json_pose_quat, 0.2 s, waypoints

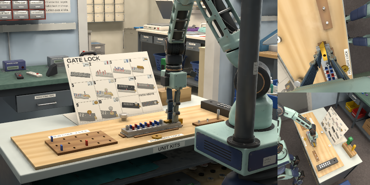R 419 22 936, 0 0 -100, -100 0 0, 20. Base. Camera -841 912 1395, 84 -49 -23, -50 -86 0
{"arm": {"position": [0.419, 0.022, 0.936], "rotation": [0.001, -0.707, 0.707, 0.000], "gripper": 0.020}, "base": [0.000, 0.000, 0.000]}

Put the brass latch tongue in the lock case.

{"arm": {"rotation": [0.000, -0.710, 0.704, -0.001], "gripper": 0.030}}
